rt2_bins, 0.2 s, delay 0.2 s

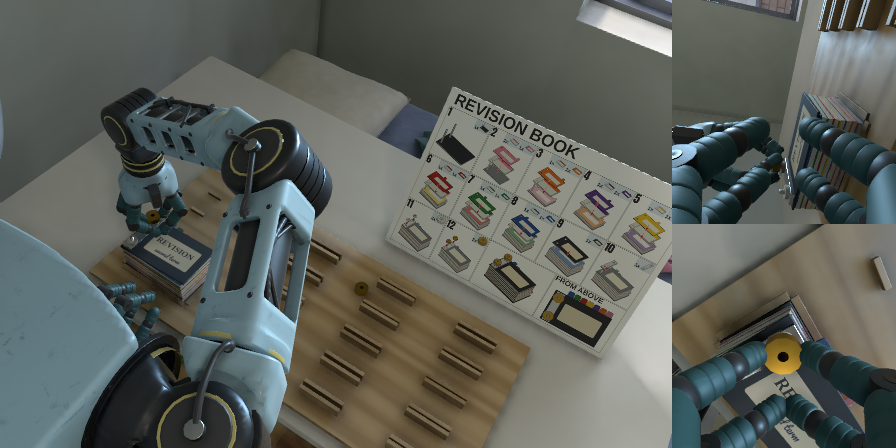R 406 129 90, 0 0 -100, 82 -57 0, 17, tips 19 -17 131, 19 16 131, -19 7 128, -19 -5 128. L 266 45 105, 99 -7 -10, -11 -17 -98, 17, tips 19 17 131, 19 -16 131, -19 -16 131, -19 16 131. Base. Camera -67 -373 897, 60 24 -77, 47 -88 9

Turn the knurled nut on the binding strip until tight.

0 128 128 128 128 128 128 207 128 116 131 128 146 134 128 136 131 128 120 131 128 128 128 128 128 128 216 128 128 128 128 128 128 128 128 128 128 128 128 128 128 128
